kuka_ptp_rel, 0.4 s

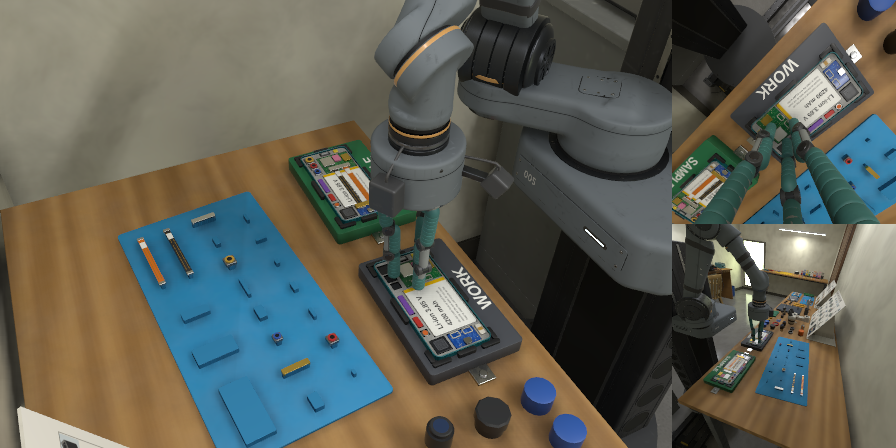R joints 48 -81 10 132 -10 45 20, 369 26 40, -3 1 -100, 1 100 1, 25. Torso joints 624. Base. Camera 698 519 648, -31 -67 -67, -91 42 0

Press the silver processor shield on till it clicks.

PTP_REL {A1 0.18, A2 -0.41, A3 -1.44, A4 0.69, A5 -1.38, A6 0.27, A7 1.23}
GRIP(37.3)
